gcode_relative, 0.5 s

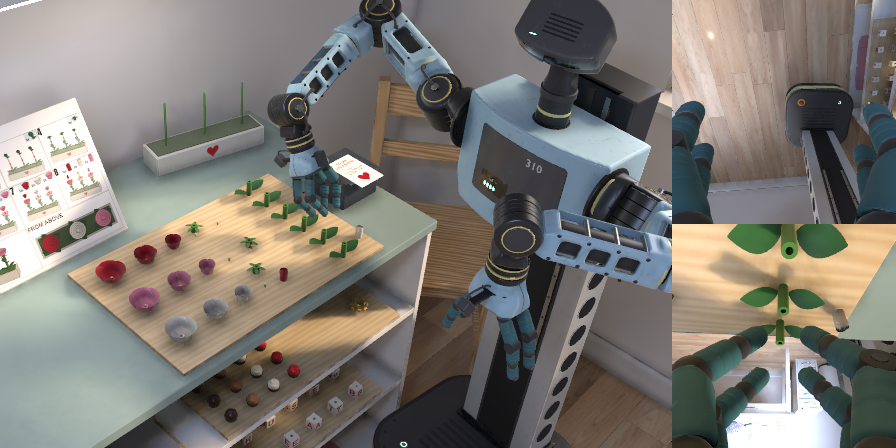R 269 -353 905, -10 49 -87, -98 -20 0, 23, tips 19 -20 131, 19 19 131, -19 19 131, -19 -20 131. L 447 233 1087, 0 0 -100, 0 -100 0, 112, tips 19 66 131, 19 -66 131, -19 -66 131, -19 66 131. Base. Camera 1291 760 2012, -55 -57 -61, -76 64 8

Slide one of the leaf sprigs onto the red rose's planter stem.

T1 G91 G1 X0.0 Y1.8 Z-9.8 A0.1 B0.3 C0.5 S23.4
